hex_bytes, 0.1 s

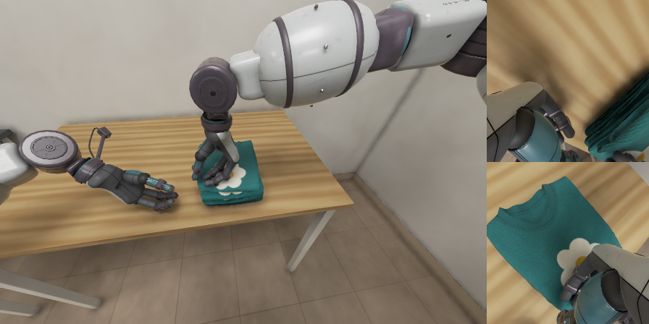R -114 340 318, -61 76 -25, 69 66 30, 14, tips 21 41 153, 30 75 155, 6 76 155. L -207 369 282, 99 13 -10, 13 -99 -1, 20, tips 21 -38 153, 29 -78 154, 6 -78 154. Base. Head -10 42. Camera 1249, 0 67 74, 100 0 0

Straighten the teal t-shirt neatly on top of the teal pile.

7FE818820800800800E0F800800800800800800800800800800800800800800800D3C800800800800800800800800800800800800800800
